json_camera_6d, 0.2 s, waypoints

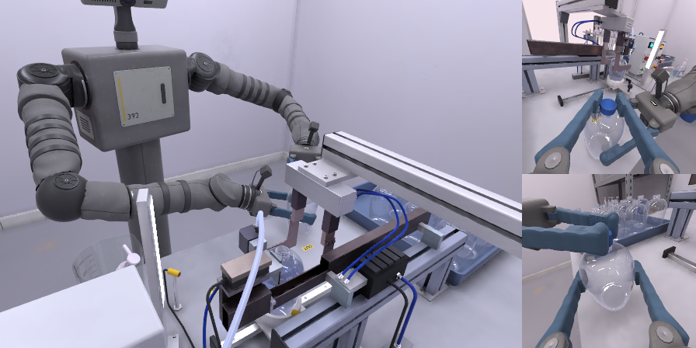R 119 98 908, 91 21 37, 25 45 -86, 89. L 118 25 863, -12 59 -80, -99 -9 9, 25. Camera 564, 5 -89 -45
{"right": {"position": [0.119, 0.098, 0.908], "rotation": [0.344, -0.868, -0.359, 0.245, 0.452, -0.857], "gripper": 0.089}, "left": {"position": [0.118, 0.025, 0.863], "rotation": [0.022, -0.799, -0.600, -0.992, -0.092, 0.087], "gripper": 0.025}}

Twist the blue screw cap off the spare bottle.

{"right": {"position": [0.119, 0.099, 0.909], "rotation": [0.347, -0.867, -0.357, 0.245, 0.451, -0.858], "gripper": 0.082}, "left": {"position": [0.118, 0.025, 0.863], "rotation": [0.044, -0.798, -0.601, -0.999, -0.033, -0.030], "gripper": 0.001}}
